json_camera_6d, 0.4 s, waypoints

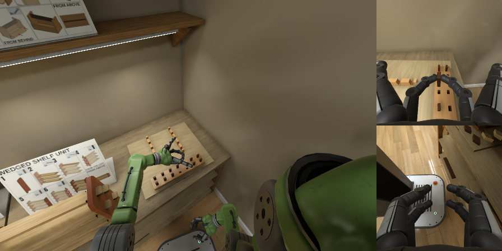R 43 612 819, -67 64 38, -31 -71 64, 30, tips 18 -23 146, 18 23 146, -18 23 146, -18 -23 146. L -31 156 810, 80 -7 59, 49 65 -58, 126, tips 18 102 130, 18 -101 130, -18 -10 146, -18 10 146. Base. Head -18 48. Camera 1662, 0 -67 -74
{"right": {"position": [0.043, 0.612, 0.819], "rotation": [-0.673, -0.309, -0.672, -0.312, -0.705, 0.637], "gripper": 0.030, "thumb": [0.018, -0.023, 0.146], "index": [0.018, 0.023, 0.146], "middle": [-0.018, 0.023, 0.146], "ring": [-0.018, -0.023, 0.146]}, "left": {"position": [-0.031, 0.156, 0.810], "rotation": [0.343, -0.756, -0.558, 0.486, 0.651, -0.583], "gripper": 0.126, "thumb": [0.018, 0.102, 0.130], "index": [0.018, -0.101, 0.130], "middle": [-0.018, -0.010, 0.146], "ring": [-0.018, 0.010, 0.146]}, "base": [0.000, 0.000, 0.000], "head": [-0.315, 0.836]}

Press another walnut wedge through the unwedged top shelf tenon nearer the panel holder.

{"right": {"position": [0.043, 0.612, 0.820], "rotation": [-0.674, -0.308, -0.671, -0.312, -0.705, 0.637], "gripper": 0.030, "thumb": [0.018, -0.024, 0.146], "index": [0.018, 0.022, 0.146], "middle": [-0.018, 0.022, 0.146], "ring": [-0.018, -0.024, 0.146]}, "left": {"position": [-0.068, 0.082, 0.708], "rotation": [0.282, -0.735, -0.616, 0.404, 0.674, -0.619], "gripper": 0.126, "thumb": [0.018, 0.102, 0.130], "index": [0.018, -0.101, 0.130], "middle": [-0.018, 0.003, 0.140], "ring": [-0.018, -0.004, 0.139]}, "base": [0.000, 0.000, 0.000], "head": [-0.315, 0.837]}
